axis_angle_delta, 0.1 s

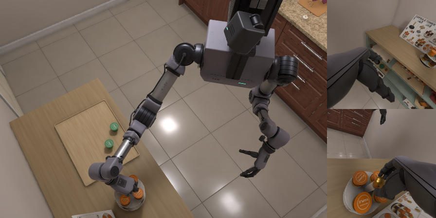R 575 -387 191, 1 0 -100, 4 100 0, 34, tips 15 22 124, 23 72 126, 5 71 125, -11 40 66, -27 38 59. L 357 142 208, -2 -72 -69, -95 -20 23, 96, tips 15 12 123, 26 -105 124, 5 -106 125, -16 -106 122, -40 -102 103. Base. Camera 928 -177 1614, -49 -7 -87, -18 98 2

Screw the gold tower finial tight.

right position: -0.1 0.1 0.2; rotation: 0.00 0.07 1.00 15.4; thumb: 0.0 -0.1 0.0; index: 0.0 0.0 0.0; middle: 0.0 0.1 0.0; ring: 0.0 0.0 0.0; little: 0.0 0.0 -0.1
left position: 0.0 0.0 0.0; rotation: -0.71 -0.20 -0.67 0.1
